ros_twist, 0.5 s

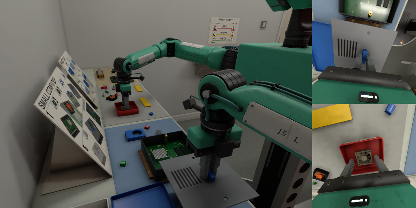R 577 -432 37, 0 0 -100, 1 100 0, 64. L 497 183 107, 0 0 -100, -100 1 0, 13. Base. Camera 735 456 430, -32 -86 -40, -94 34 1

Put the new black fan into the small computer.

right_twist: {linear: {x: 0.033, y: -0.125, z: 0.104}, angular: {x: 0.00, y: 0.00, z: -1.43}}
right_gripper: {position: 0.064}
left_twist: {linear: {x: 0.000, y: 0.000, z: 0.000}, angular: {x: 0.00, y: 0.00, z: 0.00}}
left_gripper: {position: 0.000}
cmd_vel: {linear: {x: 0.000, y: 0.000}, angular: {z: 0.000}}
